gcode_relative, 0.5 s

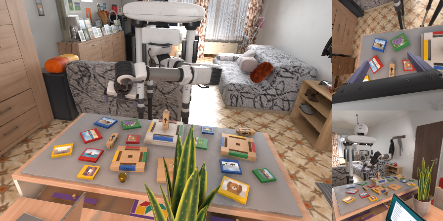R 577 -105 195, -53 -33 -78, -27 94 -22, 106. Base. Camera 1322 211 568, -88 -13 -46, -17 99 3

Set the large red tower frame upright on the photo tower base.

G91 G1 X29.8 Y-81.7 Z-14.5 A12.6 B1.6 C-31.4 S106.4
